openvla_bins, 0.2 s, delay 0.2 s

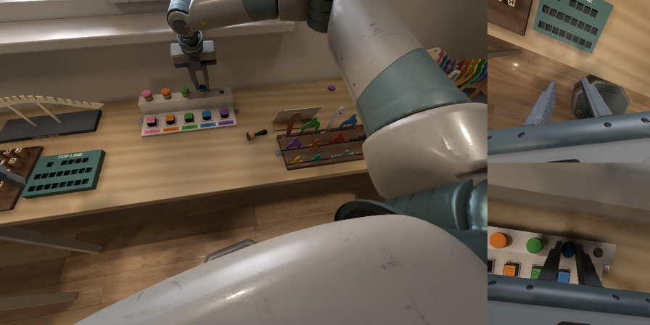R -159 -294 704, -5 26 96, 99 -14 9, 27. L -509 57 388, 0 52 85, 77 -54 33, 50. Base. Camera 548, 0 -53 -85

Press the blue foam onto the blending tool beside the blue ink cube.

128 128 128 128 128 128 89 128 128 128 128 128 128 99 128 128 128
